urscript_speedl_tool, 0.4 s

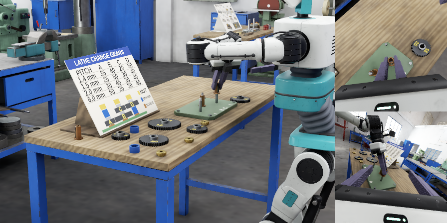R 349 405 2317, -90 7 -44, -44 -22 87, 128. L 219 489 2239, -17 85 50, 95 0 33, 19. Base. Camera 1441, 0 26 97, 100 0 0

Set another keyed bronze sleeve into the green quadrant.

speedl(in_tool([0.000, 0.000, 0.000, 0.00, 0.00, 0.00]), a=5) # right
rq_move(0) # right
speedl(in_tool([-0.011, 0.000, 0.020, 0.00, 0.00, 0.00]), a=5) # left
rq_move(255) # left
set_base([0.000, 0.000, 0.000])
